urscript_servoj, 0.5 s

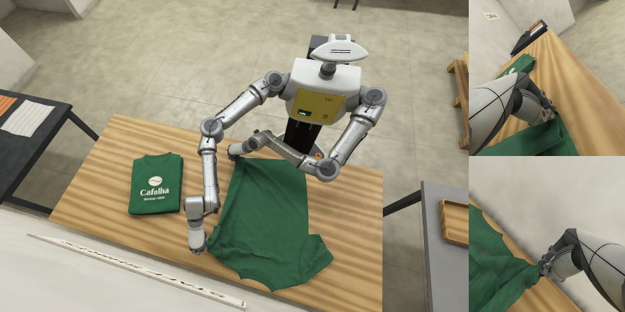R joints 75 52 -72 60 83 -39 10, 890 -352 130, 16 5 -99, 95 27 17, 0, tips 17 43 134, 26 55 136, 3 51 134, -11 50 131. L joints 77 -3 -81 98 46 -58 43, 379 -359 47, 1 -5 -100, -18 98 -5, 0, tips 17 -40 135, 26 -53 135, 8 -54 136, -11 -51 131. Torso joints 641. Base. Camera 939 -128 1220, -42 -18 -89, -28 96 -6
servoj([1.3133, 0.9045, -1.2480, 1.0396, 1.4444, -0.6864, 0.1812]) # right
rq_move(255) # right
set_thumb([0.017, 0.043, 0.134]) # right
set_index([0.026, 0.055, 0.136]) # right
set_middle([0.003, 0.051, 0.134]) # right
set_ring([-0.011, 0.050, 0.131]) # right
servoj([1.3503, -0.0586, -1.4102, 1.7073, 0.8039, -1.0098, 0.7584]) # left
rq_move(255) # left
set_thumb([0.017, -0.040, 0.135]) # left
set_index([0.026, -0.053, 0.135]) # left
set_middle([0.008, -0.054, 0.136]) # left
set_ring([-0.011, -0.051, 0.131]) # left
set_torso([0.641])
set_base([0.000, 0.000, 0.0000])

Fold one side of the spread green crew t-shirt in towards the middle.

servoj([1.3140, 0.9052, -1.2479, 1.0402, 1.4446, -0.6873, 0.1815]) # right
set_thumb([0.023, 0.085, 0.111]) # right
set_index([0.018, 0.028, 0.122]) # right
set_middle([0.006, 0.042, 0.128]) # right
set_ring([-0.011, 0.051, 0.131]) # right
servoj([1.3925, -0.0621, -1.4878, 1.7463, 0.7652, -0.9719, 0.8722]) # left
set_thumb([0.023, -0.086, 0.110]) # left
set_index([0.018, -0.029, 0.122]) # left
set_middle([0.005, -0.038, 0.128]) # left
